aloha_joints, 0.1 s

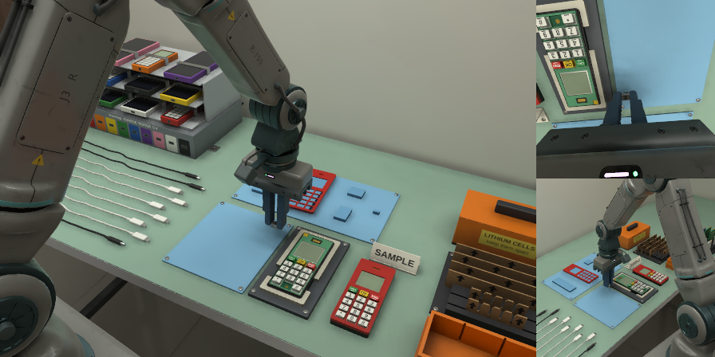R joints 10 28 2 116 -1 36 -13, 502 -64 43, -1 0 -100, -11 99 0, 12. Torso joints 481. Base. Camera -50 -434 588, 67 47 -57, 58 -82 0
[0.177, 0.491, 0.039, 2.026, -0.026, 0.629, -0.232, 0.11, 0.481, 0.000, 0.000, 0.000]

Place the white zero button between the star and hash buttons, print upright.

[0.267, 0.420, 0.038, 2.119, -0.022, 0.610, -0.328, 0.10, 0.481, 0.000, 0.000, 0.000]
